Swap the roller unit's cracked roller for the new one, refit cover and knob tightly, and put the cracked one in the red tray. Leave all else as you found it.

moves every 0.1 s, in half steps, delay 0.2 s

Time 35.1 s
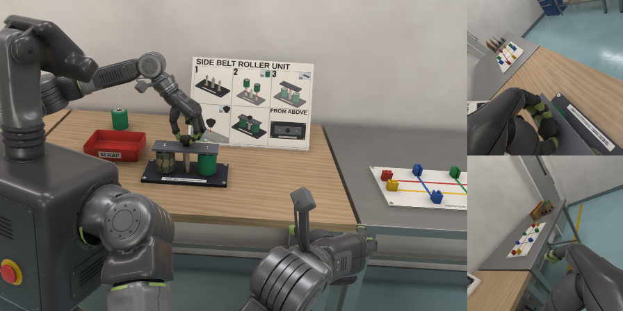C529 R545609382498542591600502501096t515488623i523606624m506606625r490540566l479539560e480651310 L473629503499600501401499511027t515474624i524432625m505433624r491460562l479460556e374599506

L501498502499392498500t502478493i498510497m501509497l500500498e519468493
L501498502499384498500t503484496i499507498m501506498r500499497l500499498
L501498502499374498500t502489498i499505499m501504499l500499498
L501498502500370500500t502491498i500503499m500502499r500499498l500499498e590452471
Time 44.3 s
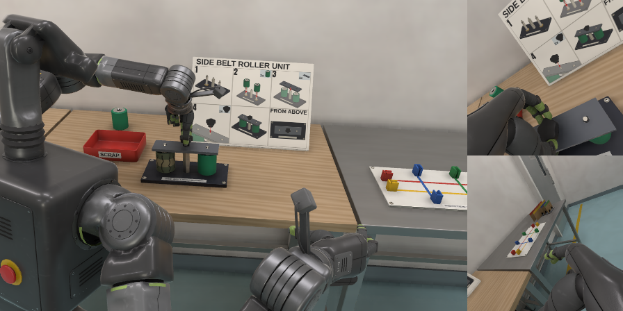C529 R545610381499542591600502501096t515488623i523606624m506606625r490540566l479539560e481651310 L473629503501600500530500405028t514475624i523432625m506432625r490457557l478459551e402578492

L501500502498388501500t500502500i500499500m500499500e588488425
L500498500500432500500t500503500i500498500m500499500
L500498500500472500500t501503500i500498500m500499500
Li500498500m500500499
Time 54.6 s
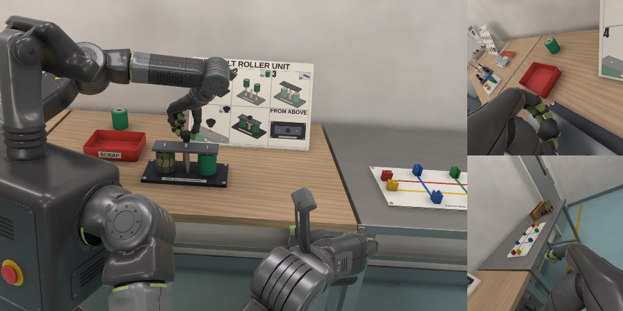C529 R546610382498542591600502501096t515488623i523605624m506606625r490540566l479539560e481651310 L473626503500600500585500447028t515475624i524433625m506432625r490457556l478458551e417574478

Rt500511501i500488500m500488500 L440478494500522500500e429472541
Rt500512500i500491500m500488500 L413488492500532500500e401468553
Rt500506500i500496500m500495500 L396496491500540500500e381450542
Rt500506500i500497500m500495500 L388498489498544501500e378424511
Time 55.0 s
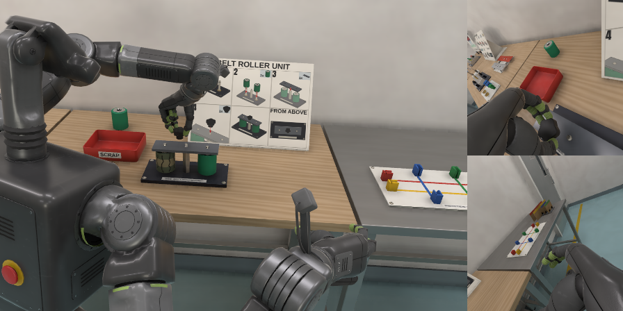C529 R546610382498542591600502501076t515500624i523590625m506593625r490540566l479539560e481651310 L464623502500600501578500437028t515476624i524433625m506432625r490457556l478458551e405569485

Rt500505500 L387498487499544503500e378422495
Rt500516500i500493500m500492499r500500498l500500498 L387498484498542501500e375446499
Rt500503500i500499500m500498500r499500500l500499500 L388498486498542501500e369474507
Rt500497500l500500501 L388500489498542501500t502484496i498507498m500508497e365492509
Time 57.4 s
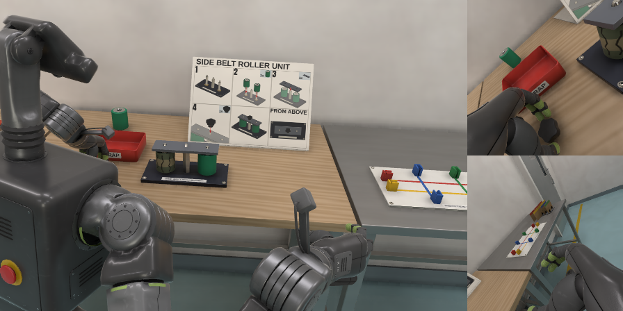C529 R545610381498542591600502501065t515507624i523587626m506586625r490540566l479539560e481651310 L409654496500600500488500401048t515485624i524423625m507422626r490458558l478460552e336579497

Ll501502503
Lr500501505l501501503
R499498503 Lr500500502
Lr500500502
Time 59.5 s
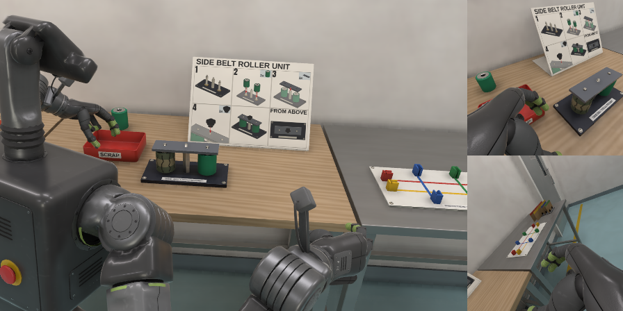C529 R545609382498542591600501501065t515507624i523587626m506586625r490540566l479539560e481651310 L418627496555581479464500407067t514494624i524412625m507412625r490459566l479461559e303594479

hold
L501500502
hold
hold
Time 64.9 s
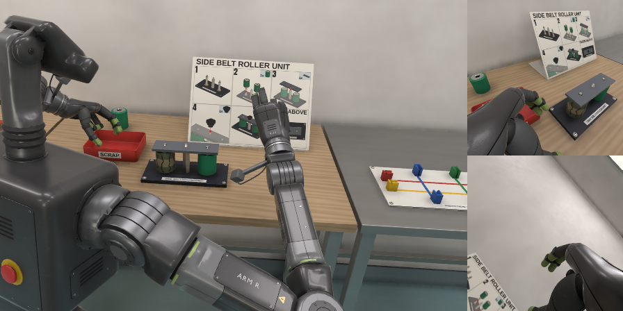C529 R522600483501523597474406523065t515507624i523587626m506587625r490540566l479539560e538642362 L419627496557579477463500407067t514494624i524412625m507412625r490459566l479461559e303595478

R427546565450476530500e500512596
R420540560450478526500e498500597
R416534554451480520500e498490597
R411530547450482514500e496482598
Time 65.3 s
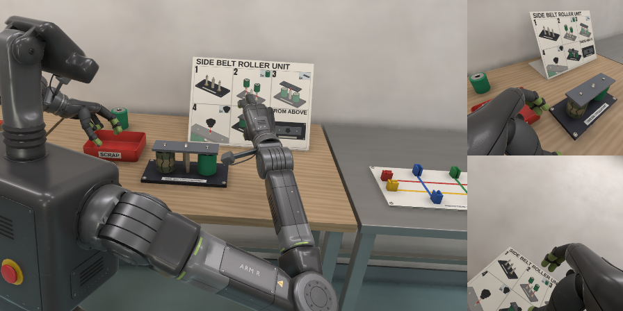C529 R510611496478551583489414549065t515507624i523587626m506587625r490540566l479539560e538645380 L419627496557579477463500407067t514494624i524412625m507412625r490459566l479461559e303595478

R412526540451484508500e495474596
R416520532454488505500e494464590 L499498498
R423518523455492499500e494458586
R430516516457496495500e492454580
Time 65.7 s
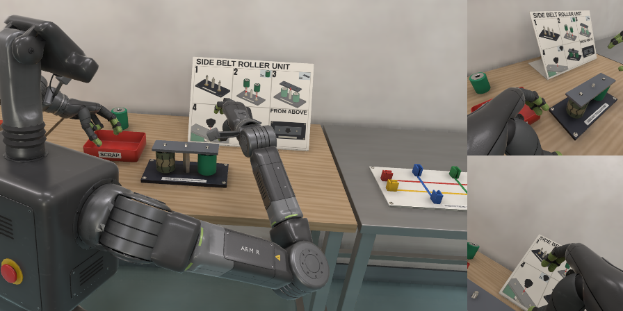C529 R493619504464571560490433573065t515507624i523587626m506587625r490540566l479539560e538641398 L419627496557579477463500407067t514494624i524412625m507412625r490459566l479461559e303595478

R438514510457498491500e490450576
R445512505460502489500e488446568
R454508502464504487500e486442562
R462506500467508485500e485442556
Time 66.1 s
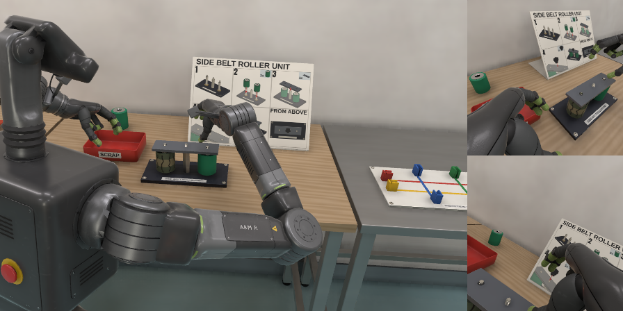C529 R480623507465586536486457589065t515507624i523587626m506587625r490540566l479539560e536631412 L419627496557579477463500407067t514494624i524412625m507412625r490459566l479461559e303595478

R470504497471510483500e485442552
R478502495474512481500e483444545
R484498493477512481500e483446541
R490496492480514482500e485450533
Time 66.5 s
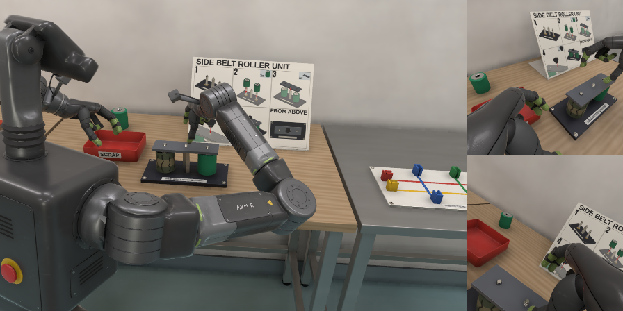C529 R474625507475595519488478597065t515507624i523587626m506587625r490540566l479539560e533621422 L419627496558579477463500407067t514494624i524412625m507412625r490459566l479461559e303595478

R493496492482514483500e484452531
R496494493485514483500e483456527
R499492494488512484500e484460524
R500492493491512485500e487466517
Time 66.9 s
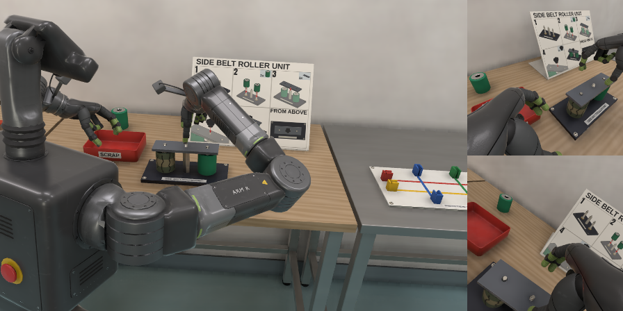C529 R472625505488599507495492600065t515507624i523587626m506587625r490540566l479539560e530612428 L418627496558578477463500407067t514494624i524412625m507412625r490459566l479461559e303595478

R502494492493510488500e489472513
R503494493494508490500
R503494493496506493500
R502494496497504495500
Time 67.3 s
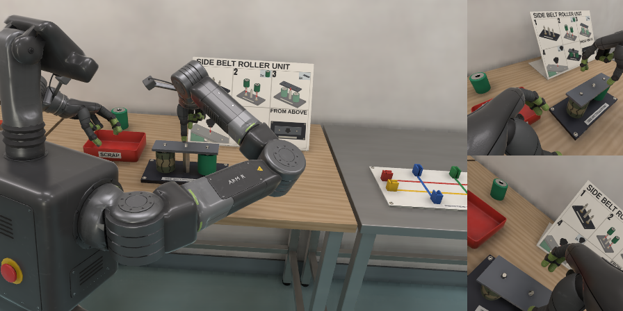C529 R472624504497600502502498600065t515507624i523587626m506587625r490540566l479539560e528606430 L418627496558578477463500407067t514494624i524412625m507412625r490459566l479461559e303595478

hold
R501498497499502498500
hold
hold
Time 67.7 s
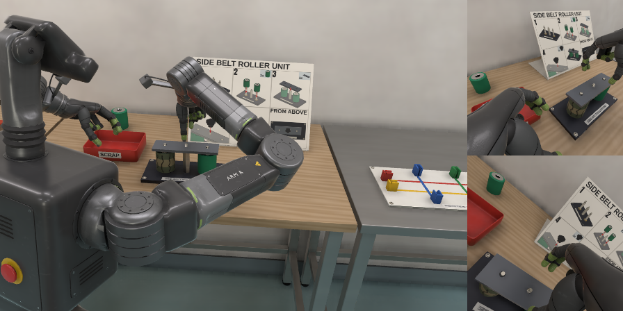C529 R473624504500600500504500600065t515507624i523587626m506587625r490540566l479539560e528605431 L418627496558578477463500407067t514494624i524412625m507412625r490459566l479461559e303595478

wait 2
R502496496
R503496493
hold
R501498495
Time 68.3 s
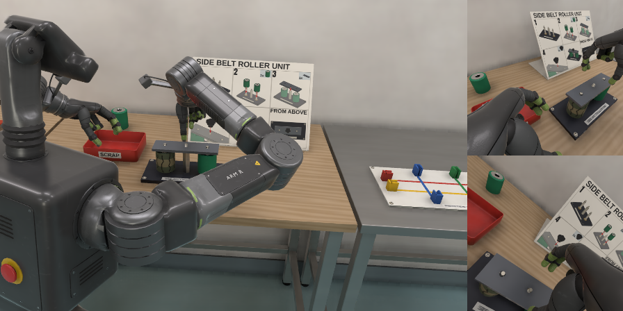C529 R473623504500600500505500600065t515507624i523587626m506587625r490540566l479539560e528605431 L418627496558578477463500407067t514494624i524412625m507412625r490459566l479461559e303595478

hold
hold
R501508497
R500520496
R498534497
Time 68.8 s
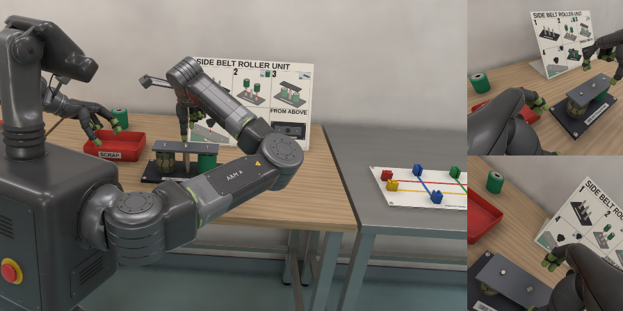C529 R473624503500600500505500600065t515507624i523587626m506587625r490540566l479539560e528605431 L418627496558578477463500407067t514494624i524412625m507412625r490459566l479461559e303595478

R498540497
R499538498
R501534497t500502500i500498500m501498500
R501524497502500499500t500504500
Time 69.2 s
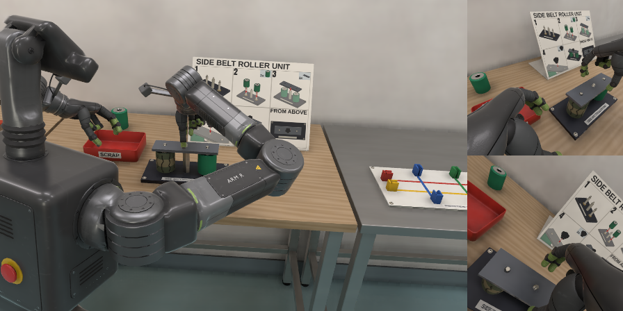C529 R472631503500600499505501600065t515507624i523587626m506587625r490540566l479539560e528609430 L418627496558578477463500407067t514494624i524412625m507412625r490459566l479461559e303595478

R501518497t500502500
R501510497t500505500i500495500m500495500e502500496
R501506497
R501502497t500504500i500495500m500495500
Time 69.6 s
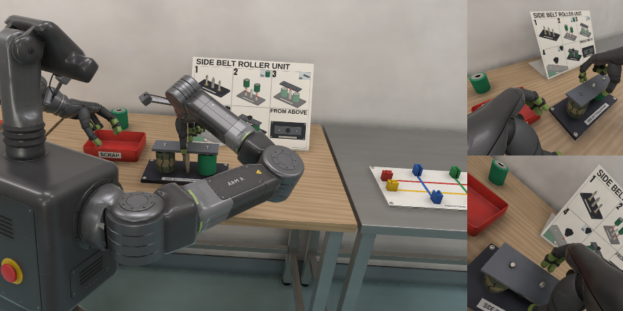C529 R472635503501600500505500600059t515510624i523584626m507584625r490540566l479539560e529611430 L418627496558578477463500407067t514494624i524412625m507412625r490459566l479461559e303595478

Rt500504500i500495500m499500500
Rt500502500i500499500m500499500
Rt500508499i500497499m500496499r500500498l500500498
Rt501514498i500494499m500492498r500500497l501500497
R501492497t501516498i499492499m500492498
R501480497t501516498i499491499m500491498r500500497l501501497
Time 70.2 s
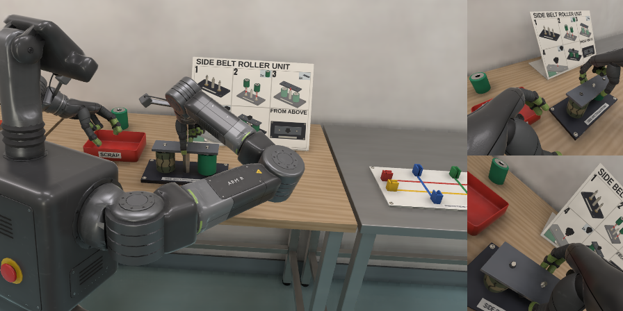C529 R472636503501600500505500600052t515513624i524581625m506581625r490540565l478539559e529611429 L418627496558578477463500407067t514494624i524412625m507412625r490459566l479461559e303595478

R502466499r500500497
R501454497l500500498
R512446497r500500497l500500498 L509496499
R531432497 L524496504
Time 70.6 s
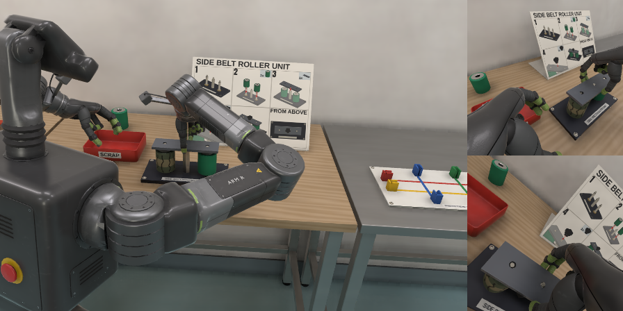C529 R473632503500600500505500600051t515514624i523580625m507580625r490540561l479540555e529609430 L419627496558578477463500407067t514494624i524412625m507412625r490459566l479461559e303595478

R563440499r500501497l500501498 L545494512
R591462499 L568492520e563454550
R611488498 L586492525e585448559
R618500498r499501498l500501498 L598490530e596446558
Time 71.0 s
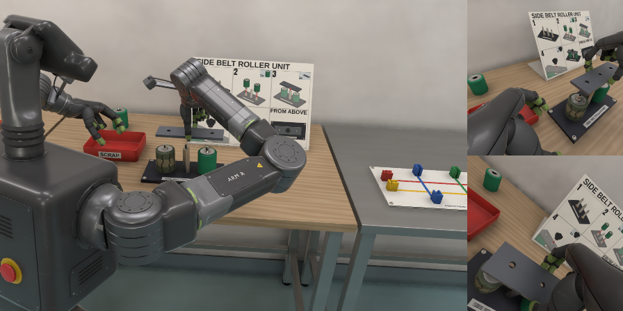C529 R479622503501600500505500600051t515514624i523580625m507580625r490541558l479540553e531605426 L424626498558578477463500407067t514494624i524412625m507412625r490459566l479461559e309590484

R618500498 L598490530500500500500e599460555
R614500499 L589490528e591472545
R608500497r500502499 L572490522e576480533
R602502499500500500500 L552492516
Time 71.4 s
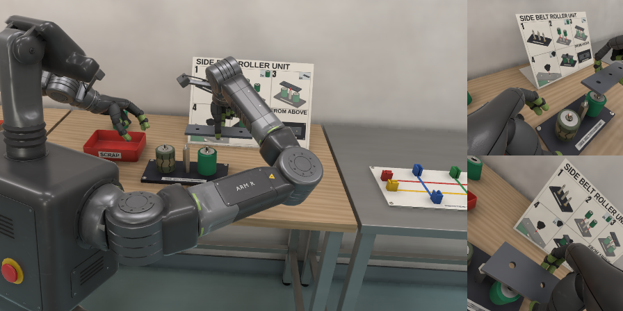C529 R501622503500600500505500600051t515514624i523580625m507580625r490542556l478541551e538607417 L442625504557579476462499407067t514494624i524412625m507412625r490459566l479461559e327582494

R588498498 L531492509
R564498498
R537498499 L502498499
hold
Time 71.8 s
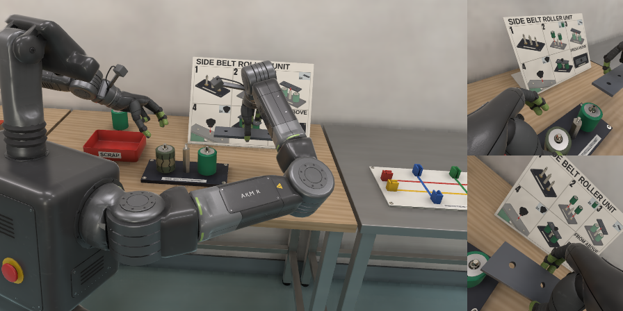C529 R520623503500600500505500600051t515514624i523580625m507580625r490543556l478542551e540608411 L451624506557579477462500407067t514494624i524412625m507412625r490459566l479461559e335580497

R502496499
hold
hold
hold
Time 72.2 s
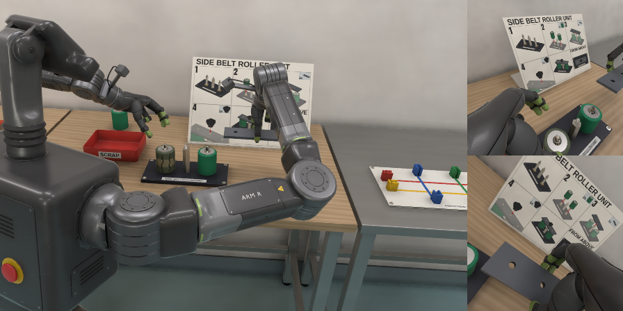C529 R523623503500600500505500600051t515514624i523580625m507580625r490543556l478542551e540608411 L451624506557579477463500407067t514494624i524412625m507412625r490459566l479461559e335580497

hold
R496496498 L496496498
hold
hold
R497496499
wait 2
L502512496
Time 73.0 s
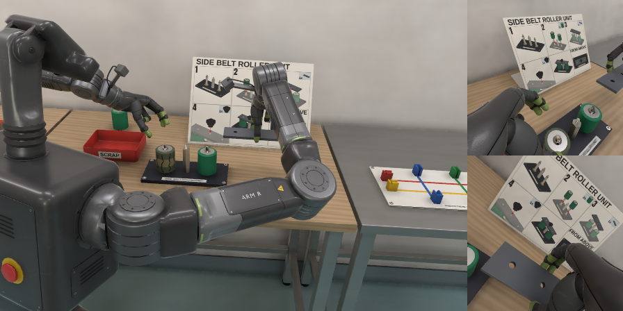C529 R523623503500600500505500600051t515514624i523580625m507580625r490543556l478542551e540608411 L451624506557579477463500407067t514494624i524412625m507412625r490459566l479461559e335580497

L508526493
L515548491
R499496498 L520560490t501496500i500503500m499503501
L518564491t501494500i500502500m499502500e530528519
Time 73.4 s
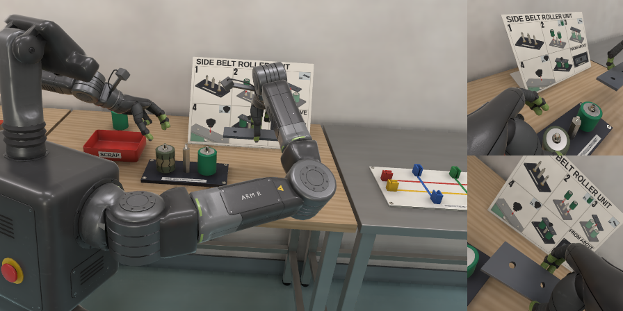C529 R523623503500600500505500600051t515514624i523580625m507580625r490543556l478542551e540608411 L452628506557579477463500407067t514494624i524412625m507412625r490459566l479461559e337582498

Re500496500 L515554491t501483499i499508500m500507499r500500498l500500498
L509538492t500496500i500504500m500504500r500501500l500500501
L506526494t500501500i500508500m500508500l500500501
L502516499m500504501r500500501
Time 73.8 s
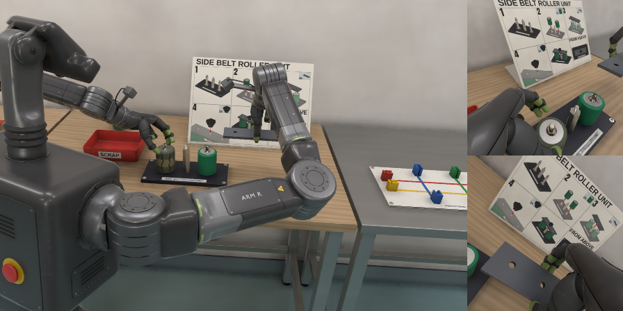C529 R523622503500600500505500600051t515514624i523580625m507580625r490543556l478542551e540608411 L456639504557579477462500407053t516486624i523418625m506418624r490460565l479461558e341586501

Li500499500m500505500
Lt500487499i499504499r500499499l500500499
Lt502470494i499512498m500510497r500500497l500500497
Lt503457487i498520496m499518494l501500497
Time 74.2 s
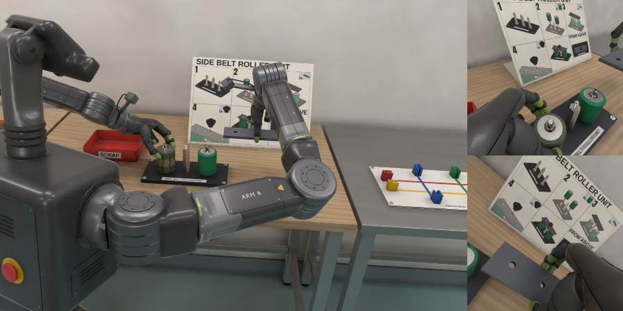C529 R523623503500600500505500600051t515514624i523580625m507580625r490543556l478542551e540608411 L456641504557579477463500407052t515488624i524420625m506421625r490460566l479461560e342588502

L499486498t504458487i498521496m499519494r500500497
L500466500t504458486i498523495m500522493r500500497l501499497
L500442500t505458486
L500424500t505459487i499522496m500520494r500500497
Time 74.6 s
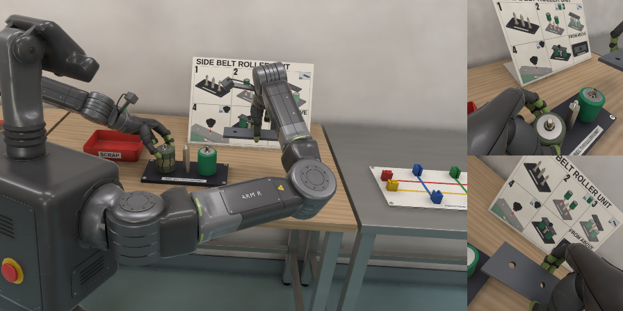C529 R523623503500600500505500600051t515514624i523580625m507580625r490543556l478542551e540608411 L456640504557579477463499407048t514485624i523421625m506422625r490460562l479461556e342587502

L499410498t505462489i499519497m499517495r500500497l500500498e493450481
L497398499t504467491i499516497m499515496l500500498e491448477
L486400508500496500500t503472494i498513498m500512497r500499497l500500498e480452475
L464412522500490500500t503476495i499512498m500510498l500499498e466470474
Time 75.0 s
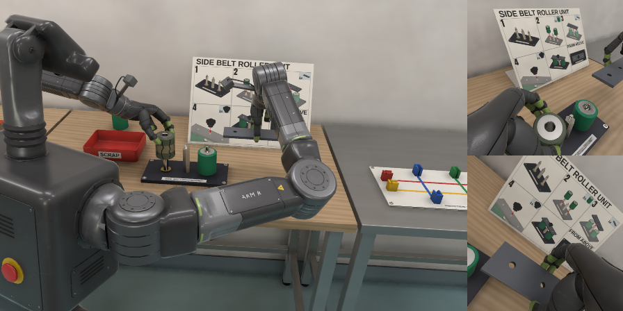C529 R523623503500600500505500600051t515514624i523580625m507580625r490543556l478542551e540608411 L456625504557579477463500407048t515485624i524422625m506422625r490460559l479460553e341579498

L436440541500482500500t502478496i499511499e444490473
L412474556502476499500t502479496i499510498m500509498r499499499e431514474
L398504564500472500500t502476495i499512498m500511497l500499499e423530474
L396516568500470500500t503469493i499516497m500514496r500498499e425536473
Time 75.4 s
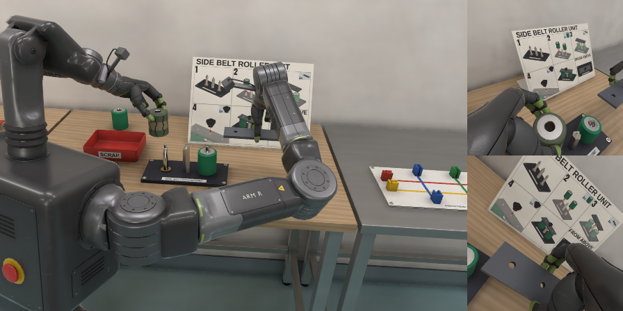C529 R523623503500600500505500600051t515514624i523580625m507580625r490543556l478542551e540608411 L447613511559579483472500404049t515486624i524421626m506422625r490459557l478459551e331576493

L396522568500470500500t504463490i498519497m500518495e430542473
L400532566500472500500t504460488i498521496m500519494e436542471
L405540560500472500500e444544473
L410546557500474500500t504461488i498520496r499500500e451542474
